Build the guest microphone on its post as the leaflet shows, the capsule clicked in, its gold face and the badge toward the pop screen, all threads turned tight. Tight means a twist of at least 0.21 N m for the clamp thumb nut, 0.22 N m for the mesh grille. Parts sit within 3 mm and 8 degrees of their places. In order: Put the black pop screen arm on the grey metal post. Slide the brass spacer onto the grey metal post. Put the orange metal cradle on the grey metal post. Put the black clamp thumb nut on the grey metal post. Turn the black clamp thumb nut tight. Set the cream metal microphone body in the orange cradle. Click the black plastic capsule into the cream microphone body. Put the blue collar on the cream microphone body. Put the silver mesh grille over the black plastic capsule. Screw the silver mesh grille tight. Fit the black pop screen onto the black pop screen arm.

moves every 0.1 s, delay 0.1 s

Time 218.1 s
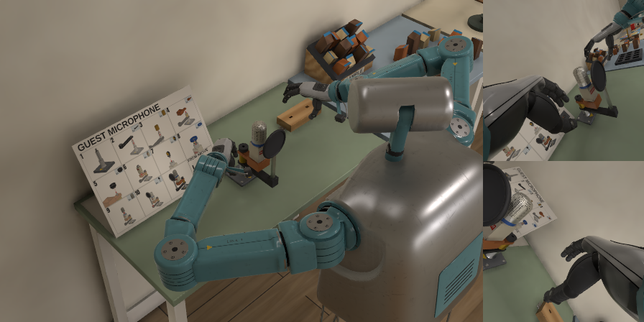C543 R542790622467589532419456538078t515500625i524593625m507593625e648738611 L492790560526589537510536407037t515480625i524427625m506427625e463758449

done
